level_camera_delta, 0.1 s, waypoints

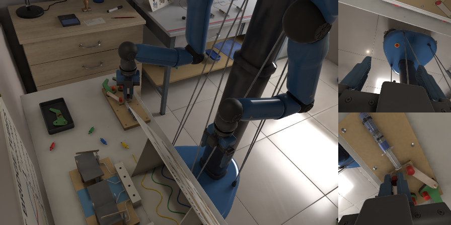R -99 783 870, 0 100 0, -99 0 -13, 14. L 245 768 573, 0 100 0, -57 0 82, 94. Base. Camera 838, 7 71 70, 99 -10 0

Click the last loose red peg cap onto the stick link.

R500508500500501500486 L500500500 B500500500
